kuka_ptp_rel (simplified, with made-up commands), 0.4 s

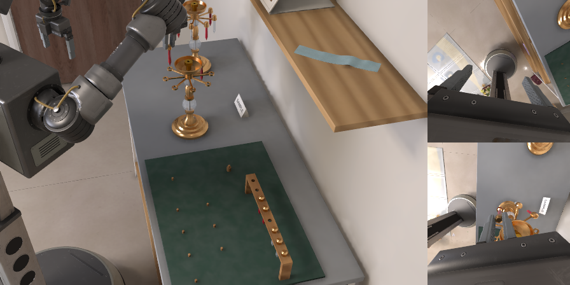R joints 121 12 -120 72 -67 37 -96, 632 -133 343, 6 16 -98, 93 -38 0, 17. L joints 135 20 -102 130 -64 34 -157, 368 120 364, 0 0 -100, 0 -100 0, 110. Torso joints 763. Base. Camera -570 -1138 1312, 61 41 -68, 57 -82 1

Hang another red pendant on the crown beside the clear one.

R: PTP_REL {A1 -1.18, A2 0.51, A3 0.35, A4 1.12, A5 0.74, A6 -1.59, A7 0.79}
R: GRIP(0.0)
L: PTP_REL {A1 -0.06, A2 0.00, A3 -0.09, A4 -0.13, A5 -0.04, A6 -0.02, A7 -0.18}
